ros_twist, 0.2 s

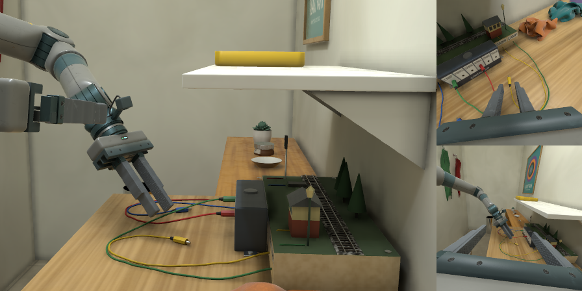R 477 -187 1068, 35 93 -15, 93 -36 -5, 128. L 626 118 845, 51 -46 -72, -67 -74 0, 32. Camera 587 -821 1135, 16 97 -18, 99 -16 1

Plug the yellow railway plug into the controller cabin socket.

right_twist: {linear: {x: 0.000, y: 0.000, z: 0.000}, angular: {x: 0.00, y: 0.00, z: 0.00}}
right_gripper: {position: 0.128}
left_twist: {linear: {x: 0.000, y: 0.000, z: 0.000}, angular: {x: 0.00, y: 0.00, z: 0.00}}
left_gripper: {position: 0.032}
